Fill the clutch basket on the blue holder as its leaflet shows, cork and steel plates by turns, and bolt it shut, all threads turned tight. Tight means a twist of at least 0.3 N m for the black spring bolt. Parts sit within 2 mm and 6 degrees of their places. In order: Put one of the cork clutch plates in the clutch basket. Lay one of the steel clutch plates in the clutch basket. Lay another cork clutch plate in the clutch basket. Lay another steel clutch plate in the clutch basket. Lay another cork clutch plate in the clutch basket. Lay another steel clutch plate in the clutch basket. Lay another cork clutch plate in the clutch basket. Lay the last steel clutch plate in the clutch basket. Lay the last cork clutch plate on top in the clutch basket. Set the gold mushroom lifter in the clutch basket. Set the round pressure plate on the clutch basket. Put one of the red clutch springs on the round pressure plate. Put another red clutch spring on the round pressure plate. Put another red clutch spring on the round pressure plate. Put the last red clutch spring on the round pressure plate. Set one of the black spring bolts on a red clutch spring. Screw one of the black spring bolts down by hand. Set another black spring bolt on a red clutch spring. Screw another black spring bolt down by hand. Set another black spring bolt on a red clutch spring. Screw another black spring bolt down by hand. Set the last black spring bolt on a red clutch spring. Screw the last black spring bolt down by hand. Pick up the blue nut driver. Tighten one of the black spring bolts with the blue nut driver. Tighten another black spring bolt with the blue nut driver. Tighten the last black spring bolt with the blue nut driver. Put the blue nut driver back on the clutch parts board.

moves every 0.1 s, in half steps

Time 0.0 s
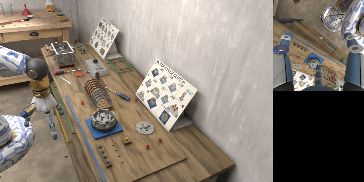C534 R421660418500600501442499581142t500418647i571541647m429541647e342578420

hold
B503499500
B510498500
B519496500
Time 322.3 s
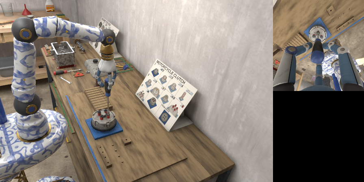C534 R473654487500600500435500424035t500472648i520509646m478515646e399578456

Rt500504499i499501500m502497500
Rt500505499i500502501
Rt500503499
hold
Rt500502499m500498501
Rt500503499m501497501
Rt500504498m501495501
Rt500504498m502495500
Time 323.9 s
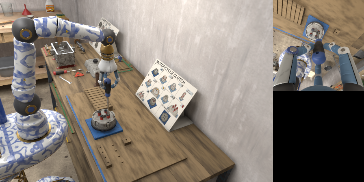C534 R473654488500600500541500409031t500478646i520513647m479511647e399578456

R500500498500388500500i496494498m506503498
R500500500498388500500t500499501m503501499
R500500502498388501500t500505497i499498499m500498500
R500500500500388502500t500507497i502502501m496496501
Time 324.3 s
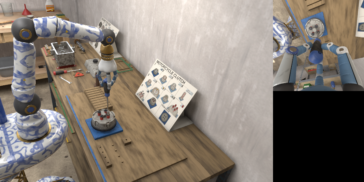C534 R473654487501600500594499467030t500472649i517508645m484515645e399578456

R500500498500388502500t500507497i504506502m494495502
R500500500500388500500t500508496i506508503m495494502
R500500502498388500500t500508496m497493501
R500500500498390500500t500506496i501501500m501494500
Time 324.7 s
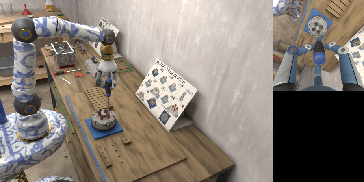C534 R473654488500600500583500555032t500481645i522515648m476510648e399578456

R500500498500390502500t500501499i498497499m505498498
R500498500500388502500t500496502m505503499
R500498502500412500500t500494504i495494498m504506499
R500500500500456500500t500492504i493492496m503507498
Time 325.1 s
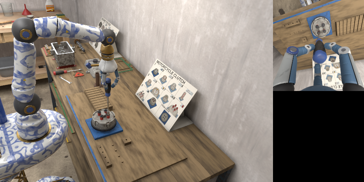C534 R473654488500600500524500597030t500479646i522513648m479509647e399578456

Rt500493503i493491496m502508498
Rt500494502i494492496m502507498
Rt500499501i496495498m500502500
Rt500505498i503505502m500495501
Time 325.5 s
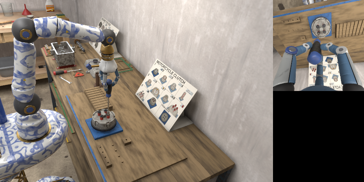C534 R473654487500600500519500598030t500471649i515505644m482517645e399578456

Rm499494502
Rm501495501
Rt500505498i499500500m501497499
Rt500511496i490495496m509493495
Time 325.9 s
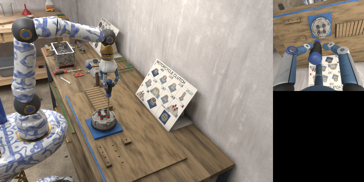C534 R473654487500600500519500598030t500475647i519511646m481513647e399578456

Rt500516494i483490492m516490491
Rt500517493i483490491m518488490
R500498500500518500500i487492492
R500498500500552500500t500510496i493496497m512490494
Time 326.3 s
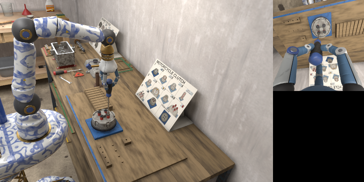C534 R473654487500600500520500598023t500478647i513507644m482514646e399578456

R500498500500576500500
R500498500500584498500i491498496m510488494
R500500500500586498500t500512495i487499494m509485493
R500500500500586500500t500513494i484501493m508481492
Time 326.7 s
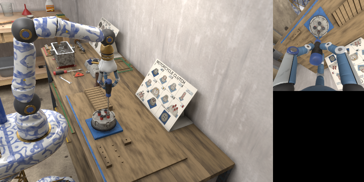C534 R473654487500600500573500569024t500478647i516503644m488519645e399578456

R500498500502568500500t500515493i482502492m507477491
R500498498502536500500i481503492m505476492
Rm505475491
Ri481504492m504474491
